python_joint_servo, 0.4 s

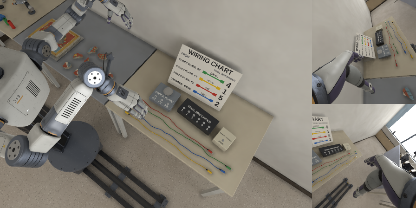R joints 113 7 -78 66 -107 94 -123, 624 31 1343, 0 0 -100, 100 0 0, 96, tips 15 -12 123, 21 106 124, 4 106 125, -13 107 122, -28 104 102. L joints 5 77 45 110 83 -106 11, 389 508 1264, 0 0 -100, -100 0 0, 96, tips 15 12 123, 21 -106 124, 4 -106 125, -13 -107 122, -28 -104 102. Torso joints 771. Base. Camera 803 -291 2087, -10 43 -90, 96 27 2
right.servo_j([1.980, 0.116, -1.353, 1.153, -1.863, 1.646, -2.142])
right.gripper.move(0.096)
right.move_thumb(0.015, -0.012, 0.123)
right.move_index(0.021, 0.106, 0.124)
right.move_middle(0.004, 0.106, 0.125)
right.move_ring(-0.013, 0.107, 0.122)
right.move_little(-0.028, 0.104, 0.102)
left.servo_j([0.094, 1.337, 0.786, 1.918, 1.455, -1.842, 0.187])
left.gripper.move(0.096)
left.move_thumb(0.015, 0.012, 0.123)
left.move_index(0.021, -0.106, 0.124)
left.move_middle(0.004, -0.106, 0.125)
left.move_ring(-0.013, -0.107, 0.122)
left.move_little(-0.028, -0.104, 0.102)
torso.move(0.771)
base.move(0.000, 0.000, 0.000)

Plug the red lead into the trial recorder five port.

right.servo_j([1.980, 0.119, -1.352, 1.159, -1.862, 1.646, -2.139])
left.servo_j([0.094, 1.339, 0.785, 1.920, 1.457, -1.844, 0.189])
base.move(0.105, -0.039, 0.182)
